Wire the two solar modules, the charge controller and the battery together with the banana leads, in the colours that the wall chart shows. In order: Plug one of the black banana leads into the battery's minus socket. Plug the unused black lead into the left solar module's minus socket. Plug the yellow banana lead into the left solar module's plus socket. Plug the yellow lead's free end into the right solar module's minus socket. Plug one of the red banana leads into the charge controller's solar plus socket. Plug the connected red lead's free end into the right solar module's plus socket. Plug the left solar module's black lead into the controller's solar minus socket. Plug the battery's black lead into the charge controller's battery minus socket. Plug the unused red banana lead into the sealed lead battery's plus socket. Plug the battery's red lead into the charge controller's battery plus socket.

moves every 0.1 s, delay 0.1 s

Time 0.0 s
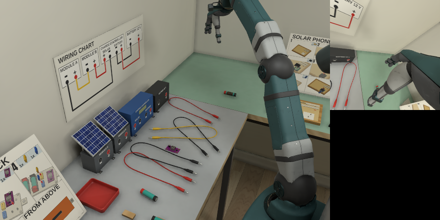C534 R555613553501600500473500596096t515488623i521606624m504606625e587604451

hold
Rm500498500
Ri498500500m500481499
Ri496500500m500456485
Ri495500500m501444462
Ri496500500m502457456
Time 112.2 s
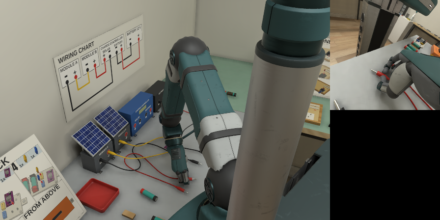C534 R525709443527596497490500400000t518533607i520553608m506544564e521583430

R499476502504506495500t502517489i504482488
R496470504508513490500t501514492i503485491
R494468506511520486500t500510494i502488493m500500499
R492468509514526483500t501512492i503487491
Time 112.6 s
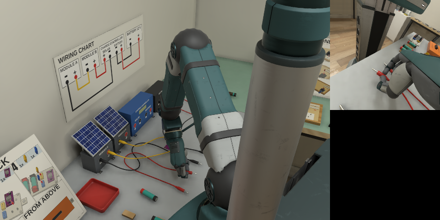C534 R524700443534594500481507402001t518533607i519553608m506545563e521576425

R492469511516531482500t501514491i503485490
R491474515516533483500t501516490i503484489
R490481518516534485500t502517489i504483488
R489487522516536486500i504483487
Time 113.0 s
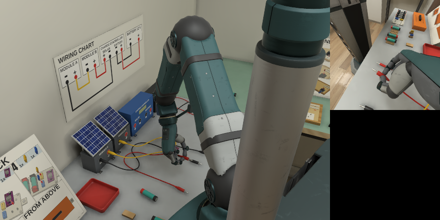C534 R521687448557582500448537423000t518533608i519553609m506545562e521567418

R489490524515537488500
R489493525514537489500
R489495527514537491500
R489497528514538493500
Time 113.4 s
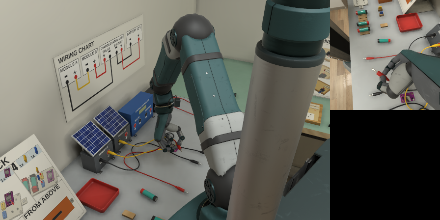C534 R517682457567572483427561469000t518533607i519553609m506545562e521566418

R489498528513538494500
R490499528513539495500
R490500528512539497500
R490500528512539498500
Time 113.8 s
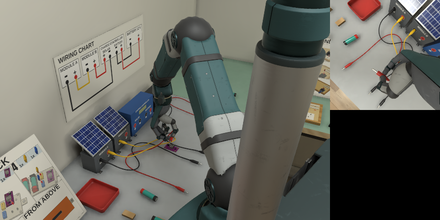C534 R511681468558571460432569524000t518533607i519553609m506545562e522568420

R490500528512539499500
R490501528511540501500
R490503527511540502500
R490505526511539503500
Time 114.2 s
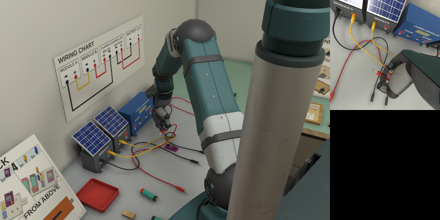C534 R506681480531578445461562567000t519533607i519553609m506545562e523570421

R490506526511539505500
R489509526510539507500
R488513525509539508500
R487522523509537509500
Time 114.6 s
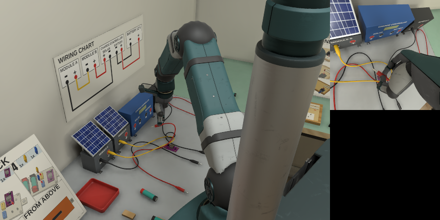C534 R500684492494587451503550587000t519534607i519553609m506545562e523572423

R486529521509534510500
R487530518507527509500
R487526515505520507500
R489518510503511505500
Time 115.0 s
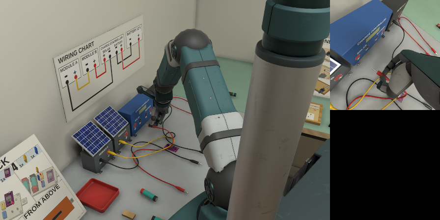C534 R493695502462588471539543581000t519534607i519553609m506545562e521579427

R492510505t500517489
R496504502t500516490i504484489
Rt500512493i503487492
Rt499508495i502491494
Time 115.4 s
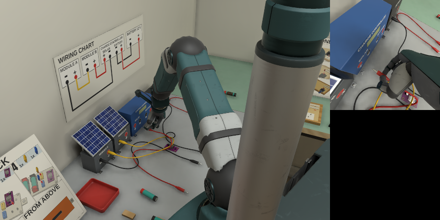C534 R489700505456587477545543578000t519534607i519553609m506545562e519583429

hold
R500500500
R498500501501499500500
R496500502501497500500
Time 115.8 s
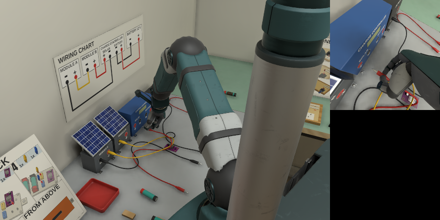C534 R489700505456587478545543578000t519534607i519553609m506545562e519583429

R494500502501497500500
R494501502501497500500
R494500502501497500500
R494500502501498500500
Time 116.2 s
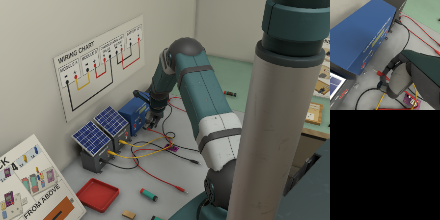C534 R487700506457587477542542581000t519534607i519553609m506545562e518584429

R494500502501498500500
R495500502502497500500
R495500502502497500500
R495500502
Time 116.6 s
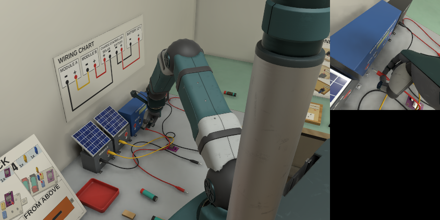C534 R484700507458588477539540583000t519534607i519553609m506545562e517585429

R494500503500499500500
R495500503
R495500503500499500500
R495500502
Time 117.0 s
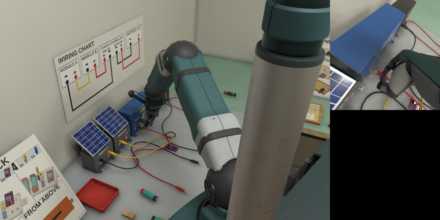C534 R482700508459588477538539584000t519534607i519553609m506545562e516586430

R495500503
R495499503
hold
Rt499509495i502489493
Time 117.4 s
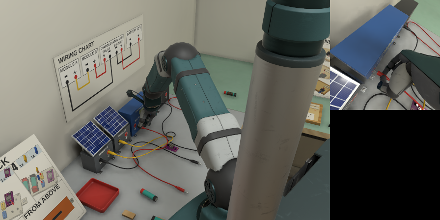C534 R480700509459588477537539584000t518534607i519553609m506545562e516587430

Rt500510493i503487491
R499500500500499500500t500512493i503485490
Rt501514491i503484488
Rt502515490i504483487
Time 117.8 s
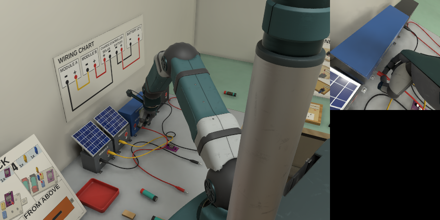C534 R480700509459588477537539584000t517534607i519553609m506545562e515588430

Rt501516490i504482486
R498501500
R497501501
R495500503
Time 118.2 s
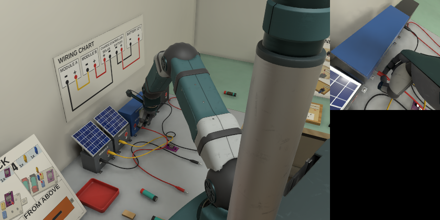C534 R480700509459588477536539584000t517534607i519553609m506545562e515588430

R494500503500499500500
R493500503
R493500503
R492500504500499500500
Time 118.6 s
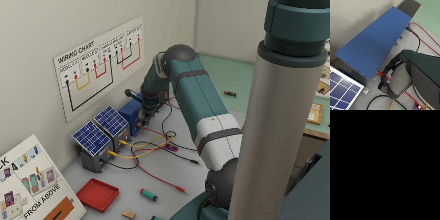C534 R478700510459588476536540585000t516534607i519553609m506545562e515589430

R491500505
R490500505501498500500
R500501500500500500500t506516490i504482487
R501500499500500500500
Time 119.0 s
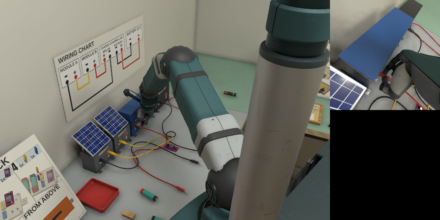C534 R477700511459588476535539585000t513535606i519553609m506545562e514590431

hold
R499500501
R500500501
R500500501
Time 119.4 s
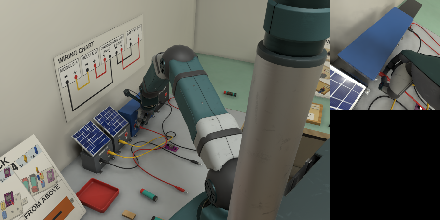C534 R477700510459588476536539585000t515535606i519553609m506545562e514589431

R499500501
R497500502501499500500
R495500503
R494499503500499500500
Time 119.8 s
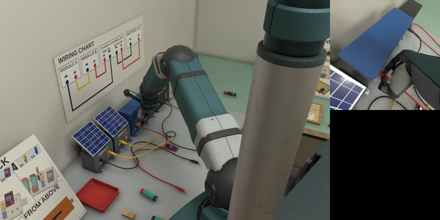C534 R477700510460588476535539585000t516535606i519553609m506545562e514590431

R493500504
R491500504500499500500
R492500504t503516490
hold
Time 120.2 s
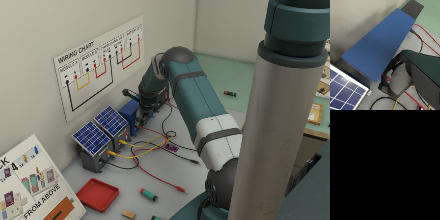C534 R476700511460588475535539585000t515535606i519553609m506545562e514591431

hold
hold
R498500502t503511494i502488492
R500500500t501503499i501497499
R501500500t500498500i500501500
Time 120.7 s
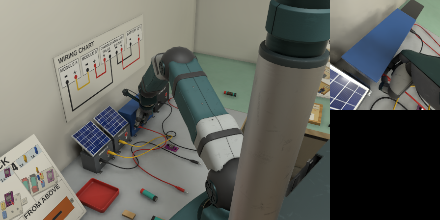C534 R476700511460588476535539585000t515535606i519553609m506545562e514591431

R500498500500500500500t499496501i498503500
R503490501t500493500i499508499m500500501
R509480501t501488500i498516498m500499506
R518470497499495497500t502494499i499513498
